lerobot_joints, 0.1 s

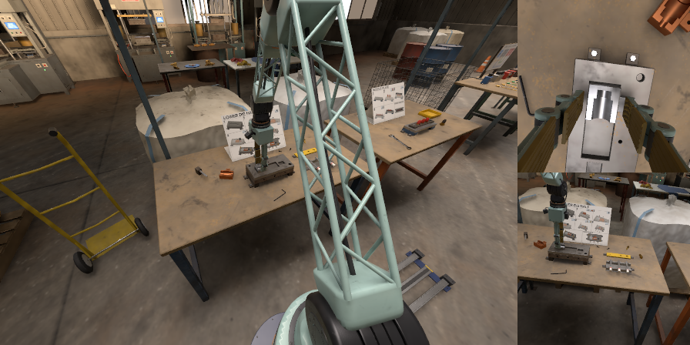R joints 13 42 104 0 35 -103, 780 -180 122, 0 0 -100, 100 -1 0, 63. Torso joints 189. Base. Camera 56 174 775, 67 -32 -67, -43 -90 0
{"j1.pos": 13.5, "j2.pos": 41.7, "j3.pos": 103.6, "j4.pos": -0.1, "j5.pos": 34.7, "j6.pos": -102.9, "grip.pos": 36, "t1.pos": 188.6, "forward.pos": 0.0, "left.pos": 0.0, "turn_left.pos": 0.0}

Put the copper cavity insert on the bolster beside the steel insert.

{"j1.pos": 11.2, "j2.pos": 41.6, "j3.pos": 101.8, "j4.pos": -0.1, "j5.pos": 36.7, "j6.pos": -96.4, "grip.pos": 41, "t1.pos": 188.7, "forward.pos": 0.0, "left.pos": 0.0, "turn_left.pos": 0.0}
